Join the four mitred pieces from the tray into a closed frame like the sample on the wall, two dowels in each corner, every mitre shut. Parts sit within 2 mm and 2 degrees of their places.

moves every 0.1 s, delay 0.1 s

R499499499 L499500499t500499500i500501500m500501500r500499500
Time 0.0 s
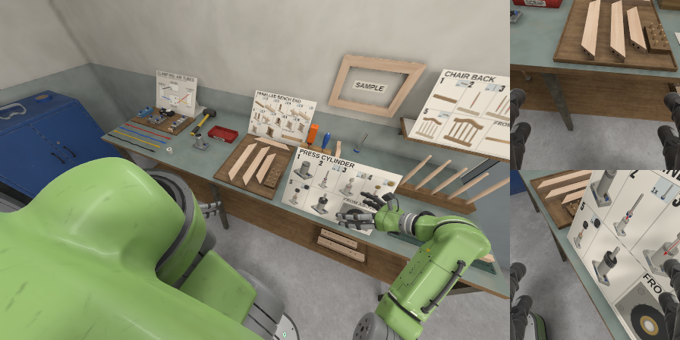C548 R587640326457563565582498557126t518426647i518574647m482574647r482426647e568639238 L443653343531562572593498462126t518574647i518426647m482426647r482574647e485632255 E536549

R501498496506502505500t500506500i500494500m500494500r500506500 L508503509505500492500t500494500i500506500m500506500r500494500
R504496491515506514500t500512500i500489500m500489500r500511500 L522509526512500480500t500488500i500512500m500512500r500488500
R506494488521510519500t500511500i500489500m500489500r500511500 L530509536517499471500t500489500i500512500m500512500r500489500
R506492488523512520500t500509499i500490499m500490499r500510499 L528504537518497467500t500491500i500511500m500511500r500489500
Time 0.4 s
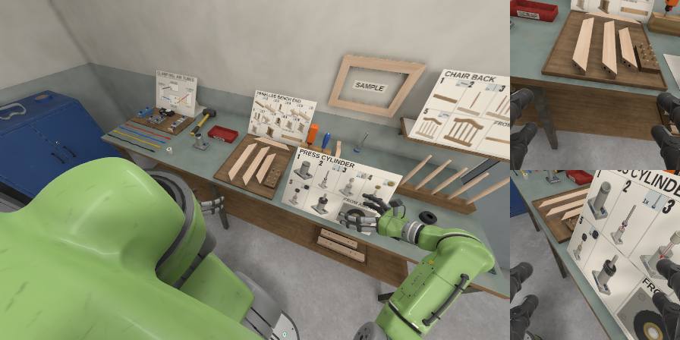C548 R588639324454548574585501552114t518435647i518565647m482565647r482435647e566641233 L449655350541548578591485461113t518565647i518435647m482435647r482565647e484633254 E536549

R507490488524513518500t500506500i500489500m500489500r500511500 L523496535518494464500t500494500i500511500m500511500r500489500
R509489488524515517500t500505500i500489500m500489500r500511500 L517490534517492462500t500495500i500511500m500511500r500489500
R512491486522518517500t500505500i500488500m500488500r500512500 L511488534514490459500t500495500i500511500m500511500r500489500
R516495483521521517500t500507500i500489500m500489500r500511500 L506487533510488456500t500493500i500511500m500511500r500489500
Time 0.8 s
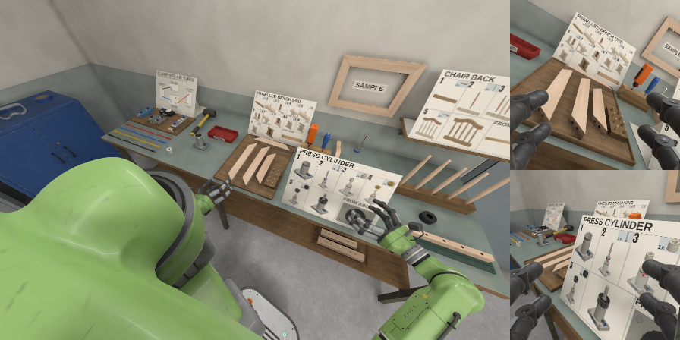C548 R592633320463509593593509536092t518444647i518552647m482552647r482448647e556647221 L459651366548504588576449461091t518556647i518449647m482449647r482551647e479637253 E536549

R520501479518524516500t500508500i500489500m500489500r500511500 L506494531504488454500t500492500i500511500m500511500r500489500
R522508475515526515500t500508500i500488500m500488500r500512500 L509503528497489453500t500491500i500512500m500512500r500488500
R524515470512527515500t500509500i500488500m500488500r500512500 L520516524490492455500t500491500i500510500m500510500r500489500
R525523466508528515500t500509500i500488500m500488500r500512500 L533527519484496460500t500491500i500505500m500505500r500495500
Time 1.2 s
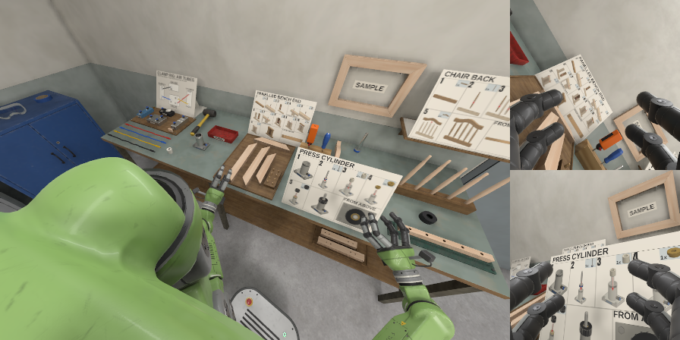C548 R602634311497482598597525507068t518453647i518538647m482538647r482462647e540649210 L463649379526478594534411470067t518546647i518462647m482462647r482538647e471640250 E536549

R523531463504528515500t500509500i500488500m500488500r500512500 L531526511485500472500t500492500i500504500m500504500r500496500
R520535462501527515500t500511500i500488500m500488500r500512500 L516514504t500498500
R514528471499520511500t500512500i500487500m500487500r500513500 L504503500498500497500t500490498i500517496m500517496r500483496
R506514485499510505500t500512500i500494500m500494500r500506500 Lt500497500i500501500m500501500r500499500
